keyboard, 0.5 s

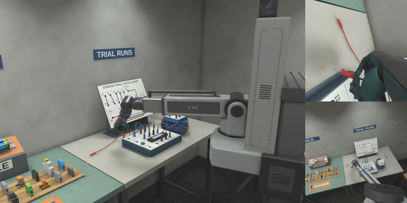R -173 562 1368, 35 89 28, -90 24 37, 0, tips 18 41 103, 20 52 103, 7 33 74, -8 30 67, -17 31 60. Base. Camera 667, 0 26 97, 100 1 0

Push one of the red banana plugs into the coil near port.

> middle 0 0 1 ring 0 0 1 little 0 0 1 B -17 5 0.0
